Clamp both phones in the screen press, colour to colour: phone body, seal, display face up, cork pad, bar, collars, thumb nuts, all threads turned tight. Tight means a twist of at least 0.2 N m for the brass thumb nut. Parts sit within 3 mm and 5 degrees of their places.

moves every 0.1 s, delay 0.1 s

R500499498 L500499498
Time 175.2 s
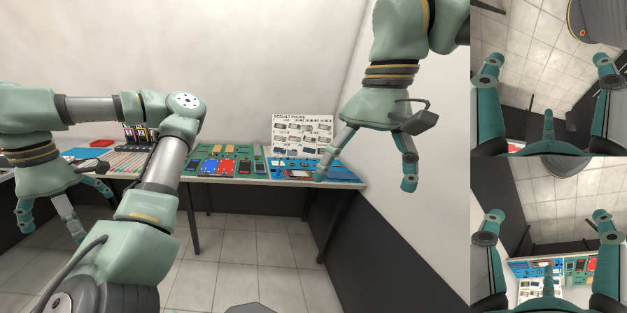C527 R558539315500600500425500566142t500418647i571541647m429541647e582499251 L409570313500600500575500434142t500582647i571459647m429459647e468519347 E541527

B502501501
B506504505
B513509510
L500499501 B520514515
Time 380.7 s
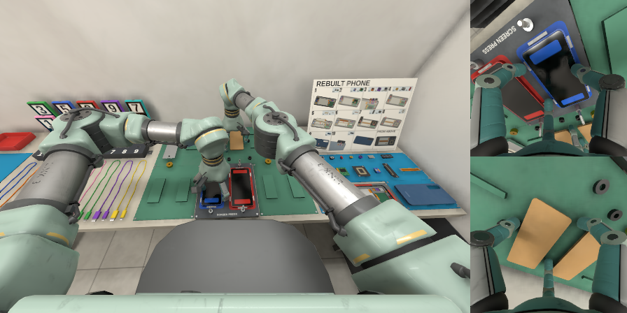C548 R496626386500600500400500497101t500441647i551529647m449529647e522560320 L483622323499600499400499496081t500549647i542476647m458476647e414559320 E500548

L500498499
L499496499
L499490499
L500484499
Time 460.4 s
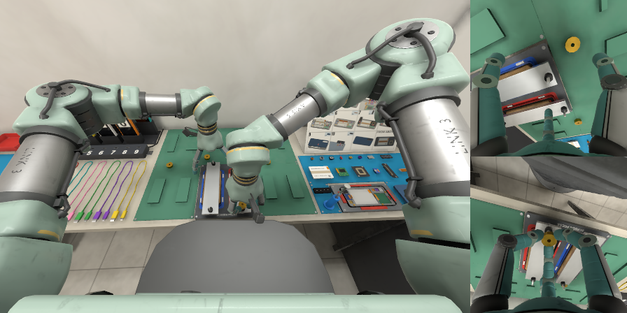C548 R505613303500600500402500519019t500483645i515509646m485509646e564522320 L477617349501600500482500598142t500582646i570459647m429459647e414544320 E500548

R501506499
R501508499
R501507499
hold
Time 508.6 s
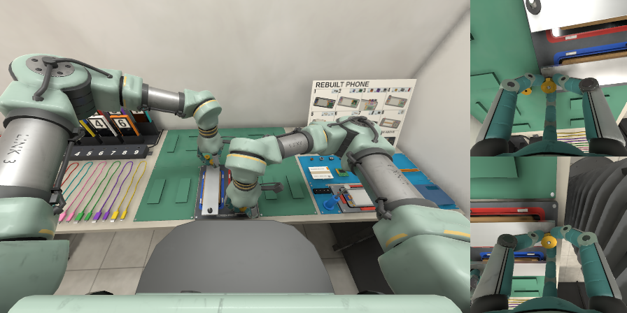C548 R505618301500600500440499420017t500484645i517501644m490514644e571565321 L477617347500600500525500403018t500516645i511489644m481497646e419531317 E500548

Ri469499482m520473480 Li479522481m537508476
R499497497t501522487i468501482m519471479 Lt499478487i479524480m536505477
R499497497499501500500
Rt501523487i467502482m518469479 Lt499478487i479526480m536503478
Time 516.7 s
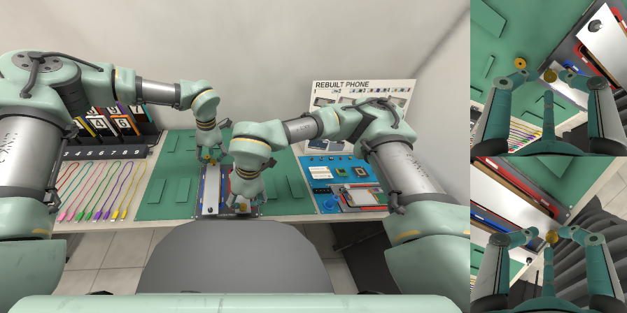C548 R515614306500600499525499403038t500473646i523514646m477513646e583553320 L483614348500600500599500483038t500527646i524486647m477487646e424533316 E500548

R528495545501438500500 L493497512500436500500
R529496546501436500500 L492499512500435500500
R528498546501435500500 L492499512500434500500
R528498546501435500500 L492500512500434500500
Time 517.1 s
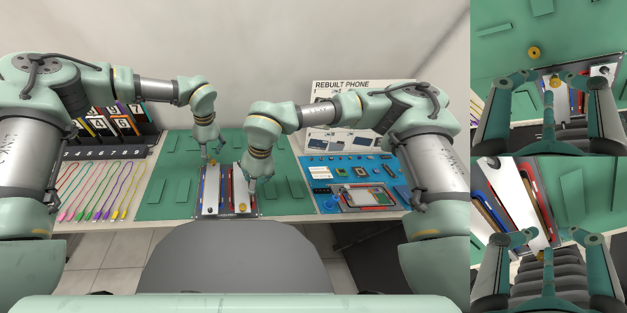C548 R523613321500600499581500441038t500473646i523514646m477513646e592544316 L480614352500600500586500551038t500527646i524486647m477487646e423535316 E500548

R528498546500435500500 L492501512500434500500
R529498547500435501500 L492502512500434500500
R529499547500435501500 L493503512501434500500
R529500547501435501500 L493503511501434500500
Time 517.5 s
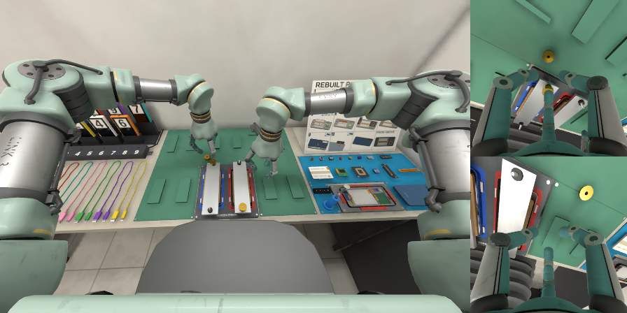C548 R533613336500600499600500508038t500473646i523514646m477513646e597539313 L478614357500600500530500595038t500527646i524486647m477487646e422537317 E500548

R528501546501436500500 L493505510500436501500
R525504541501441500500 L493508509500445500500
R521506535501449500500 L495511507500456500500
R515507524501465500500 L497512504500472500500
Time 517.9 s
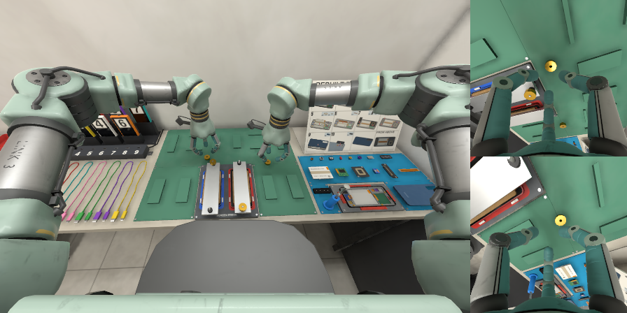C548 R541614350500600499574501567038t500473646i523514646m477513646e598537312 L476617360500600500467500595038t500527646i524486647m477487646e422541317 E500548

R509506514501480500500 L498510501
R504504506 L499506499
L500503498
hold
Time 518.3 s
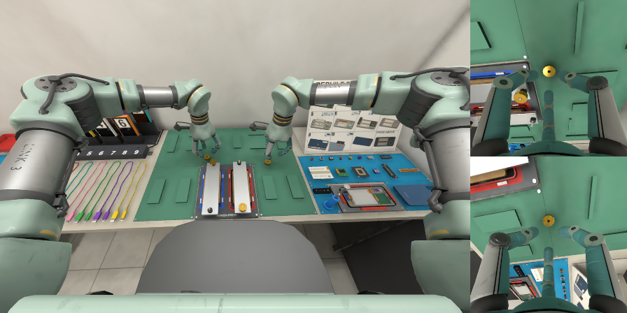C548 R536612355500600500560501580038t500473646i523514646m477513646e591534315 L468616361500600500454500589038t500527646i524486647m477487646e415539318 E500548

L500500499
hold
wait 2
R494503498 L499505499
R489506498 L498511500
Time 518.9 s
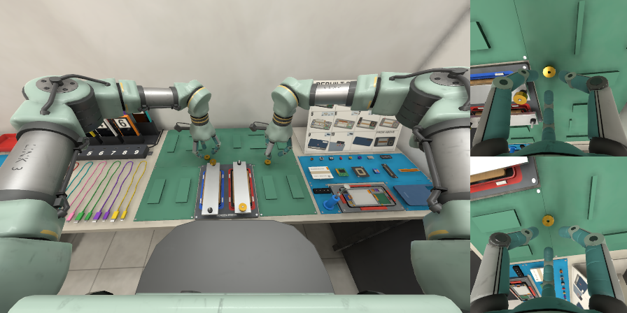C548 R543616354500600500561500579038t500473646i523514646m477513646e598538313 L476621361500600500456500590038t500527646i524486647m477487646e422544318 E500548

R487510498 L498519500
R490510499 L498522500501501500500
R495508499 L499520499
R498505499 L499514499
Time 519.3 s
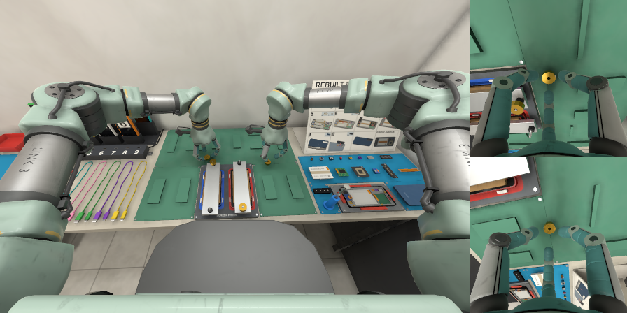C548 R540620354500600500561500579038t500473646i523514646m477513646e595541314 L475627361500600500456500590038t500527646i524486647m477487646e422548318 E500548

L500507498
hold
hold
L500499499
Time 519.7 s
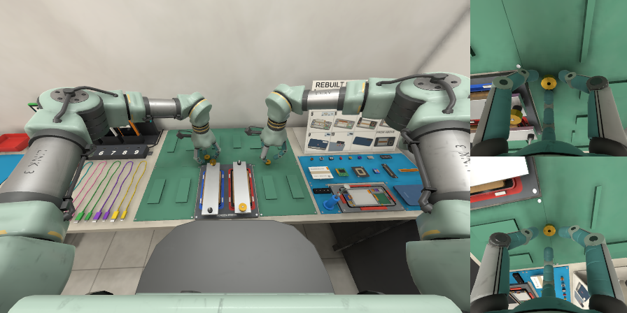C548 R540620354500600500561500579038t500473646i523514646m477513646e595541314 L475630361500600500456500590038t500527646i524486647m477487646e422549318 E500548

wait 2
Lt500493500i496503500m504502500
Lt500491500
Lt500496500i496502500m504502500
Lt500496500i496502500m504502500
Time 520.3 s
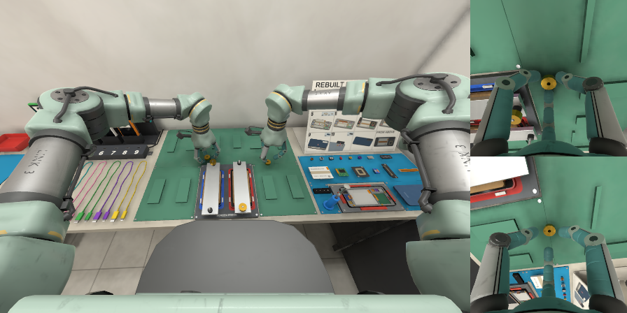C548 R540620354500600500561500579038t500473646i523514646m477513646e595541314 L475630361500600500456500590028t500520646i520489647m480489647e422549318 E500548

Li496502500m504502500
Lt500494498i493504497m507504497
Lt500499500i498501500m502501500
Lt500496499i495503498m505503498
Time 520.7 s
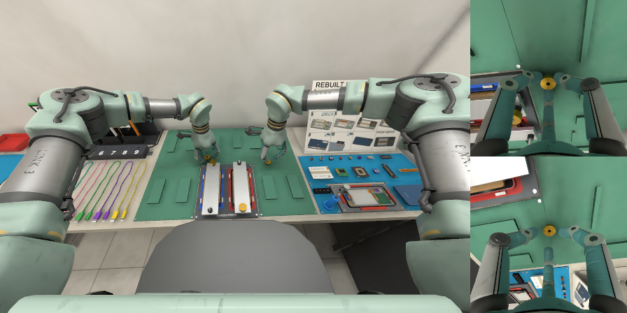C548 R540620354500600500561500579038t500473646i523514646m477513646e595541314 L475630361500600500457500590022t500518646i517490646m483490646e422549318 E500548

Lt500492497i489506495m511507495
Lt500488494i485509491m515509491
R501502499 L500494499t500490495i487508493m513508493
R503507499 L500486499500499500500t500492496i489506494m511506494
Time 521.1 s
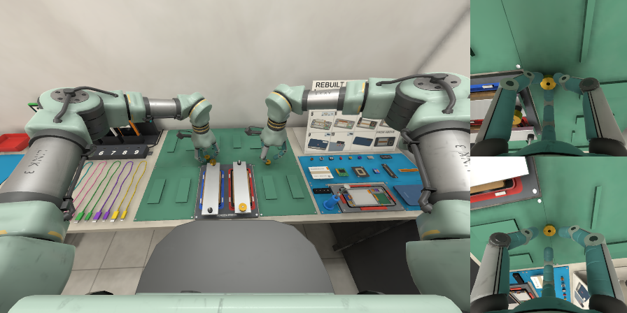C548 R540620354500600500561500579038t500473646i523514646m477513646e595541314 L475629361500600500457500590019t500517646i516491646m485491646e422549318 E500548

R504515499 L500474495500496500500i489506495m510505495
R503521499 L501462488500490500500
R501521499 L504459475500485500500
R500517499 L507463460500482500500
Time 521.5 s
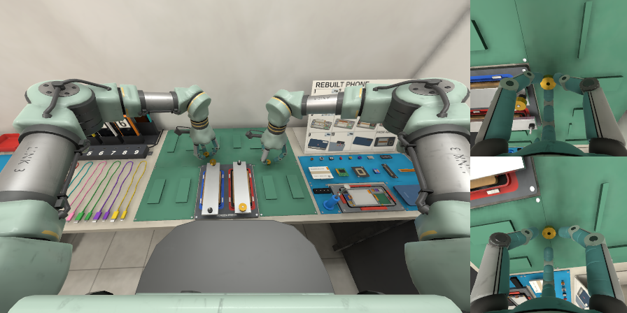C548 R533622355500600500561501580038t500473646i523514646m477513646e588541317 L468616359500600500448500586020t500517646i516491646m485491646e413539317 E500548

R500511499 L509474446500481500500
L510483436500479500500
L511490431499479500500
R499499499500500499500 L512492429499478499500
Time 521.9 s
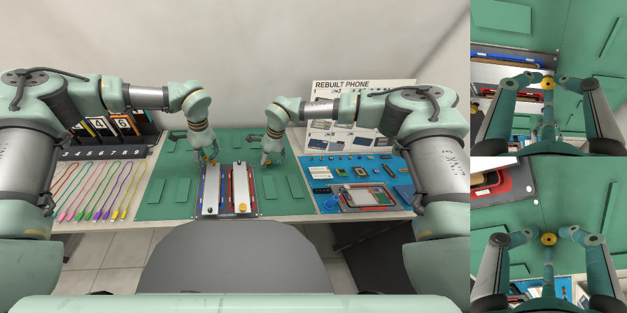C548 R541629354500600500562500579038t500473646i523514646m477513646e595547315 L479613340500600501432499573020t500517646i516491646m485491646e415539314 E500548

L512493428499478500500e496499498
L512493428500478500500
R500499499 L511494429500478500500
L511495430499478500500
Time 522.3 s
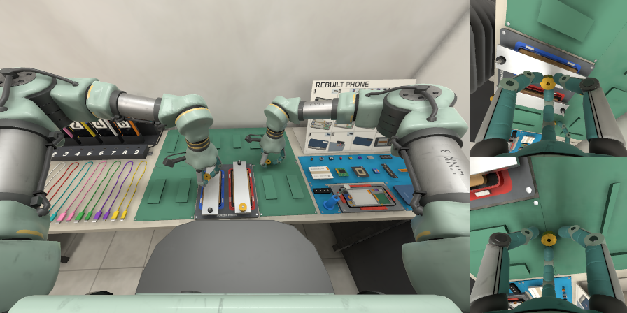C548 R541629354501600500562500579038t500473646i523514646m477513646e594547316 L482611318500600501416499555020t500517646i516491646m485491646e414539314 E500548

L510500438499481499500
L508506451499485500500
L505510468499490500500
L502511483
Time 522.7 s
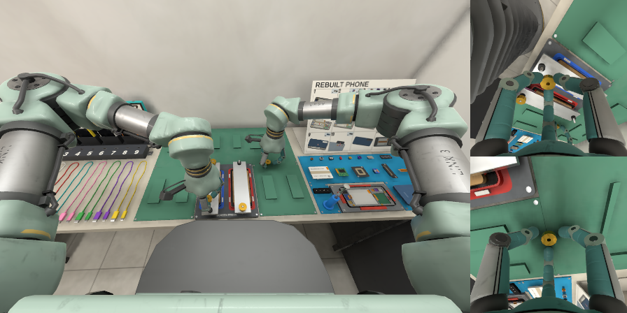C548 R541630354501600500562500579038t500473646i523514646m477513646e594547316 L485613301500600501408500539020t500517646i516491646m485491646e418543316 E500548

L501509493
L500506497
L500503499
L500501499
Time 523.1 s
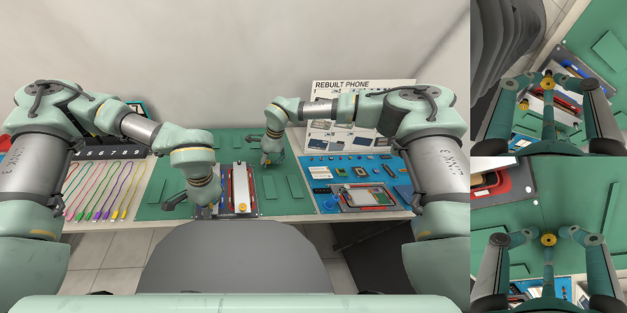C548 R541630354501600500562500579038t500473646i523514646m477513646e594547316 L485615299500600500407500537020t500517646i516491646m485491646e419545317 E500548

hold
Li488507494m510506495
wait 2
Rt500507500i496498500m506497500
Rt500509500m508496500
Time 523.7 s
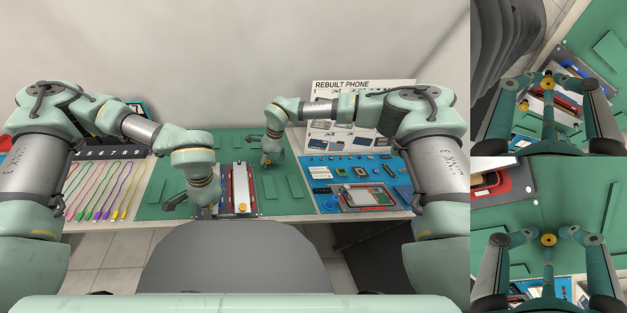C548 R541630354501600500562500579036t500474646i523513646m477513646e594547316 L485616299500600500407500537020t500517646i516491646m485491646e419545317 E500548

Rt500504500i496498500m503498500
Rt500504500i496497500m503498500
Ri496497500m502499500
Rt500501499i498498499m502499499
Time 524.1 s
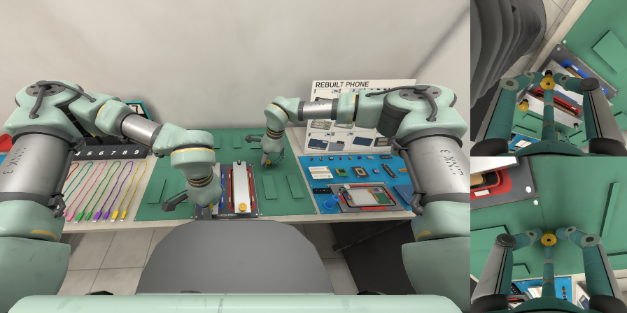C548 R541630354501600500562500579024t500481646i518510647m483510646e594547316 L485616299500600500407500537020t500517646i516491646m485491646e419545317 E500548

Rt500508497i490494495m510494495
Rt500511495i486492492m514492493
R499495498500499500500t500512495i485492492m514492493 L500499499501491499500
R498488498500498500500t500511495i487492493m512492494 L500501500501475499500
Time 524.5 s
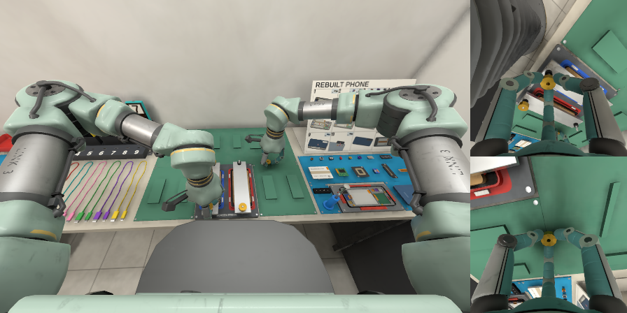C548 R541630354501600500561500579019t500482646i516509645m485509645e594547316 L485616299500600500407500536020t500517646i516491646m485491646e419545317 E500548

R490480497500487500500t500510495m511493494 L500502500501469499500e496510500
R478473494500471500500i488493494 L500504500500475500500
R464469491500453500500i489493494 L500504500
R454470489500442500500t500509496 L500505499
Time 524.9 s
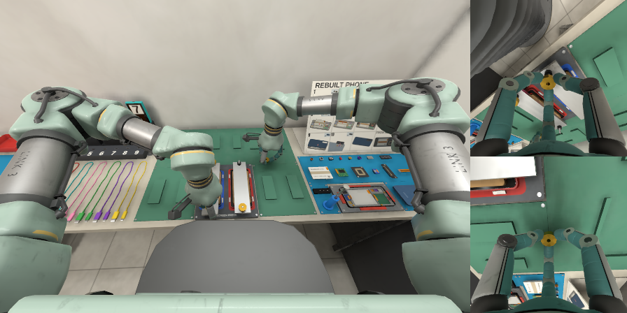C548 R535623353501600500540500591019t500483645i516510645m485509645e591542316 L485617299500600500400500509020t500517646i516491646m485491646e418549317 E500548

R448472488500437500500m510493495 L500505499
R445474487500435500500t500511495i487491493m512491493 L500505499
R448479488500440501500t500513494i485490492m514490492 L500504499
R455486489499450501500t500514493i483489490m516489490
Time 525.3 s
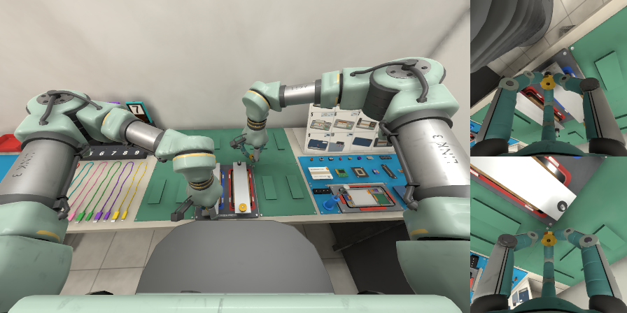C548 R519615349501600500472500596019t500483646i516509645m485509645e578535319 L485620300500600500400500508020t500517646i516491646m485491646e419550317 E500548

R468495492500465500500i484490491
R482503495500480500500t500512495i487491493m513492493 Lt500493497i490506495m508505496
R492507497t500509496i490493495m510493495
R498507498
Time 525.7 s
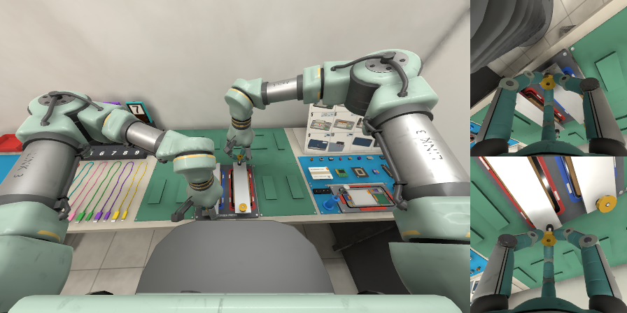C548 R510615348501600500444500583019t500482646i516509645m485509645e571535320 L486620300500600500400500508020t500517646i517491646m484491646e419550317 E500548

Ri490493495m509493495 Lt500495498i491505496m506503498
R501501499i491493495
hold
Lt500493497i490505495m508504496
Lt500494498i492504496m506503497
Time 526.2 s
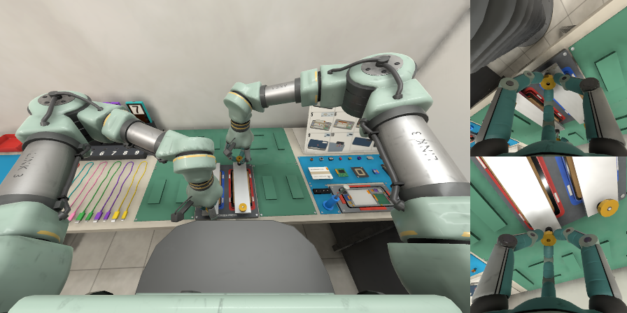C548 R510616348500600500444500583020t500482646i516509646m485509645e571536320 L485620300500600500400500508020t500518646i517491646m484491646e419550317 E500548

Lt500495498
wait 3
R501500499500498500500t500509496i492493496m508493496
R501501500500495501500
R501503500
R501505500
R500506499
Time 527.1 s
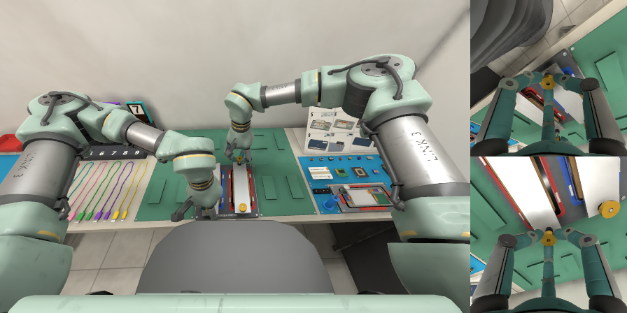C548 R510617348500600500441500581020t500482646i517509646m485509646e572537320 L486620300500600500400500508020t500518646i517491646m484491646e419550317 E500548

R500506499
R500504499i492494496
hold
hold
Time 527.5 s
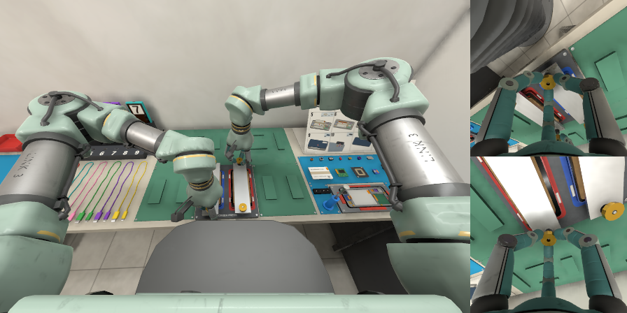C548 R510619348500600500440500580020t500482646i517509646m485509646e571538321 L485620300500600500400500508020t500518646i517491646m484491646e419550317 E500548

hold
R501499499500522500500 L501499499501522500500
R501499499500544500500e501509501 L501499499501544500500
R501499499500564500500 L501499499501564500500
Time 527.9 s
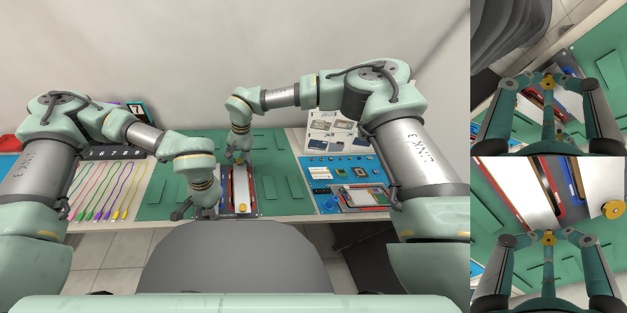C548 R510620348500600500455500589020t500482646i517509646m485509646e572538321 L486620300500600501403500525020t500518646i516490646m484491646e419549317 E500548

R501499499500570500500i492493496 L501499499500571500500
R501498499500572500500t500510495i490492494m509492494 L501499499500572501500e506475499
R500498498500573500500t500508496i492494496m506493496 L501499499500573501500t501494497i492505496
R500498498500573500500i492495496 L501499499501573501500
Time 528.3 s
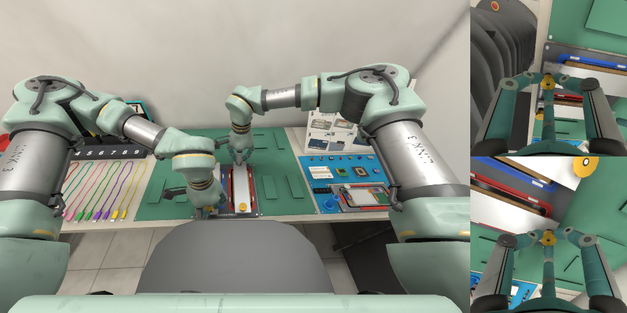C548 R510619348500600500531500595020t500482646i517508646m485508645e573540321 L486619300500600500449500586020t500517646i516490646m484491646e421541317 E500548

R500498498500573500500t500511495i490494495m508492495 L501499499501573500500i492506496
R500498499500573500500t500510495 L501499498500573500500m507504497e509478497
R500498499500573500500t500512495i488493494m510491494 L501499498500573500500t501493497i491507495m508504496
R500498499500573500500t500513494i486492493m512490493 L501499498500573501500
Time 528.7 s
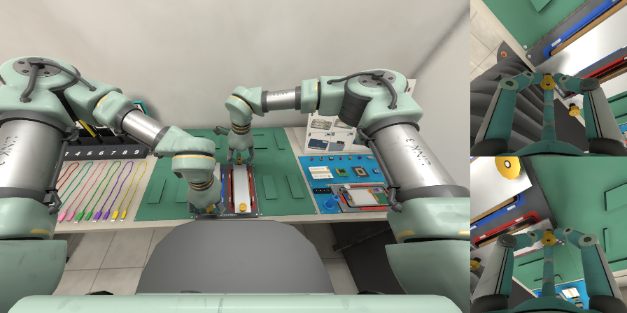C548 R510619348500600500590500544020t500482646i516508646m485508645e573543321 L486619299500600500526500597020t500517646i516490646m484491646e424533316 E500548

R500498499500573500500t500514493i486491492m513489492 L501499498501573500500t501492496i490508494m510505495
R500498499500573500500e502515501 L501499498501573500500t501491496i488509494m512506495e510480497
R500498499500573500500 L500499498501573500500i489508494m510505495
R500498499500573500500 L500499498500573501500t501493497i490507495m509504496
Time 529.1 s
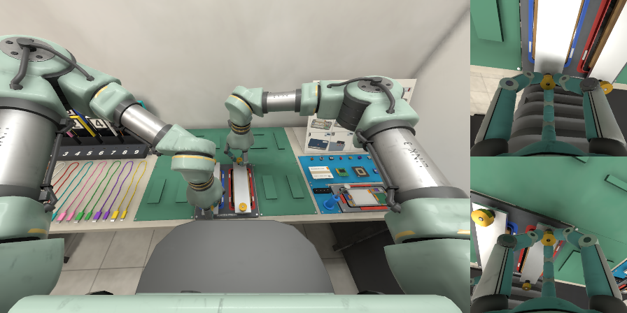C548 R510619348500600500594500466019t500482646i516509646m485508645e574547321 L486619299501600501587499548020t500517645i516491646m484491646e427527315 E500548

R501498499500573500500 L500499498500573501500t501492497i489508495m510504496
R501498499500573500500 L500499499500573501500t501493497i490507495m508504497e512480495
R501498499500573500500 L500499499500573500500
R500498499500573500500t500513494i488491493m512489492 L500499499501573500500
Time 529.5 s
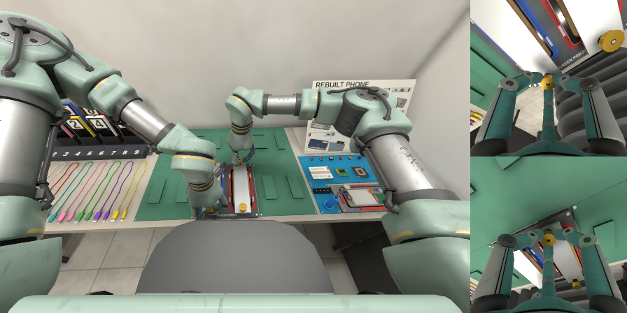C548 R510619348499600500542500409019t500482646i516509646m485508645e575551321 L486619299500600500596500471020t500517646i517491646m484491646e430520314 E500548

R501498499500573500500 L500499499501572500500t501494497m507503496
R501498499500574500500 L500499499501573500500m508503496
R501498499500573500500 L500499499500573501500i491507495e513483495
R501498500500573500500 L500499499500573501500
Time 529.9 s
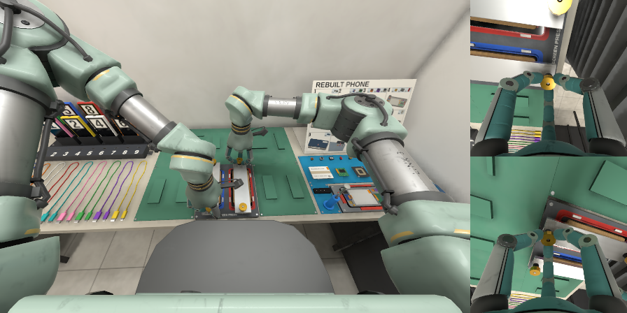C548 R510619348499600500463500407019t500482646i516509646m485508645e576556322 L486619299501600501546500411020t500517646i516491646m484491646e434515312 E500548

R501498499500573500500 L500499499500573501500t501492497i490507494m510504496
R501498499500573500500e497520499 L500499499500573500500t501493497i490507495m509504496e505492497
R501498499499573500500 L500499500500573500500e503496498
R501498499499573500500 L500499500501573500500t501492496i489508494m511505495e499501500
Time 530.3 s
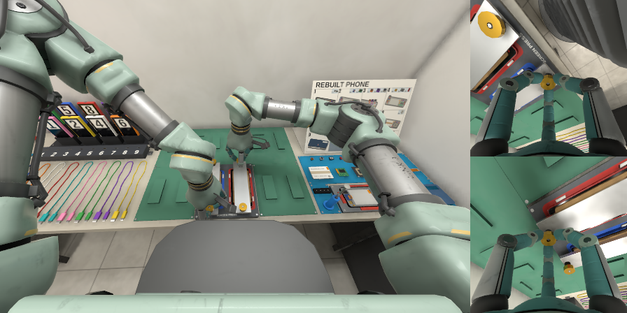C548 R510619348500600500408500461019t500482646i516509646m485508645e575561321 L485619299501600500468500405020t500517646i516491646m484491646e437511311 E500548

R501498499499573500500 L500499500501573501500t501493497i490507495m509504496e500501501
R501498499500573500500 L501499499501573501500
R501498499500570500500 L501499499501569501500t501491496i488508494m511505495
R501498499500551500500 L501499499500551500500t501492496i489507494m509504496
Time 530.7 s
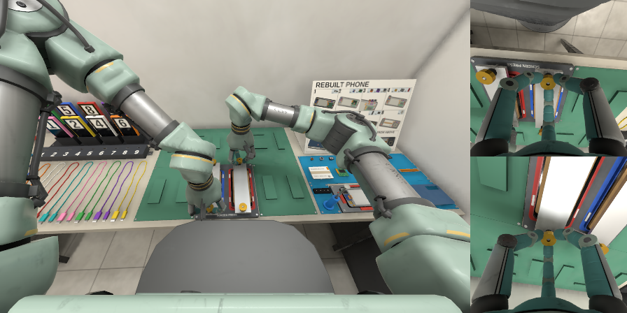C548 R510619348500600500408500539019t500482646i516509646m485508645e575567321 L485619299500600501410501457020t500517646i516491646m484491646e438510311 E500548

R501498499500529500500 L500499499500529500500t501493497i490507495m508503497
hold
L500499499
hold
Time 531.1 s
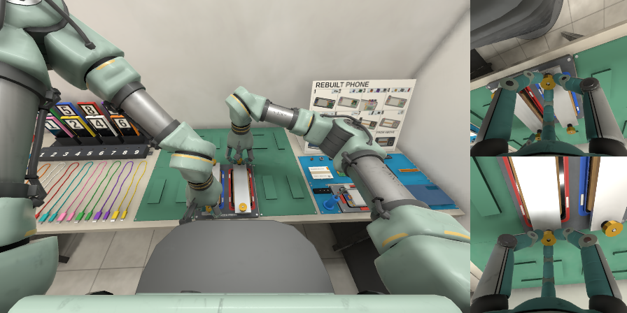C548 R510619348500600500421500561019t500482646i516509646m485508645e574569321 L485619299501600500402501481020t500517646i516491646m484491646e439509310 E500548

hold
Rt500506497i494495497m506495497 Lt500497499i495504498m504502499
Rt500499500i499500500m501500500 Lt500499500i499500500m500500501
Rt500498500i501501500m499501500 Lt500501500i501499500m499499500
Rt500498500i502501500m497501500 Lt500503500i502499500m498499500
Rt500497500i503501500m496501500 Lt500504499i503498499m497498499
Rt500497500i503501500 Lt500504500i503498500m496498500
Rm498501500 Lt500503500m497498500
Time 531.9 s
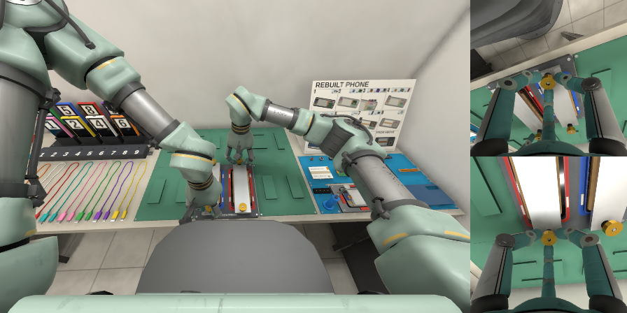C548 R510619348500600500421500561027t500479646i519510646m482510646e574569321 L485619300501600500402501480027t500521646i519489646m482489646e438509310 E500548

Rt500498500i501501500m498501500 Lt500503500i502499500m498498500
Rt500498500i501501500m498502500 Lt500502501m498499500
Rt500498501i501501500 Lt500502501
R500499498500488500500i501501500 L500499499500488500500
R500499498500467500500m499501501 L501499499500467500500
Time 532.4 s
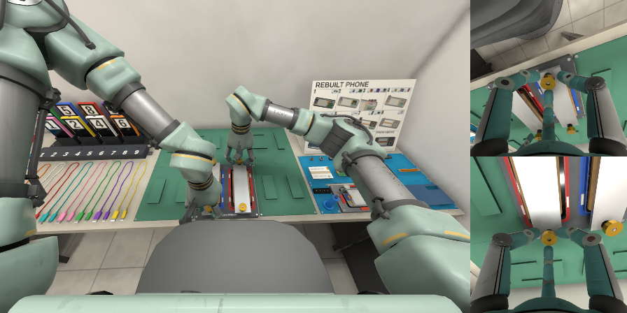C548 R510619348500600500421500561033t500475646i521512646m479512646e574569321 L485619300500600500402501480034t500525647i521488646m478487646e438509310 E500548

R500499499500447500500 L501500499500446500500i501500501
R500499499500434500500 L501500499500434500500
R500499499500430500500 L500500499500429500500e488516506
R500499499501428500500 L500500499500428499500
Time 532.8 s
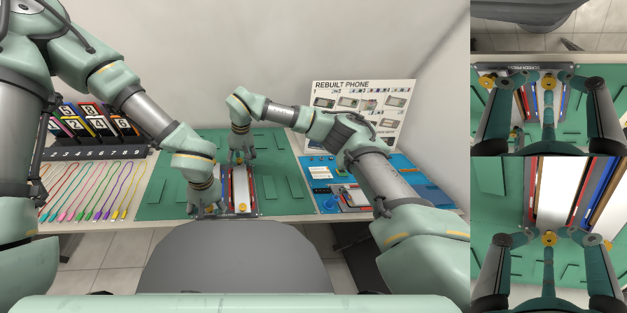C548 R510619348500600500401500511034t500475647i522512647m478513647e575564321 L485620300500600500427500432035t500525647i522487647m478487646e435514312 E500548

R500499499500428500500 L500499498500428499500
R500499499500427500500 L500499498500428499500
R500500499500427500500 L500499498500427500500
R500500499500427500500 L500500499500427500500e489519505
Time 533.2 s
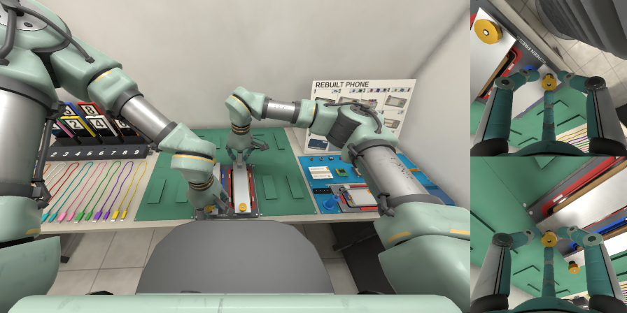C548 R510619348500600500423500436034t500475647i522512647m478513647e575558322 L485620299501600500497500400035t500525647i522487647m478487646e431519314 E500548

R500499499501428500500 L501500499500427500500
R500499498501428500500 L501500499500427500500
R500499498501428500500 L501500499500428500500
R500499498500427500500e498489500 L500500499500428500500
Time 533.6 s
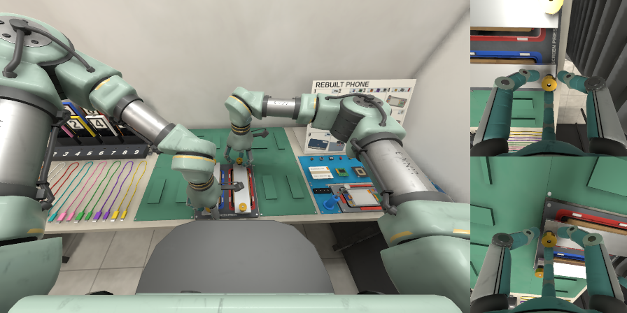C548 R510620348500600500492500400034t500475647i522512647m478513647e575553322 L486620299500600500570500428035t500525647i522487647m478487646e428525315 E500548

R500499499500427500500 L500500499500428500500
R500499499500427500500 L500499499500427500500e490520503
R500499499500428500500 L501499498500427499500
R501500499500428500500 L501499499501427499500
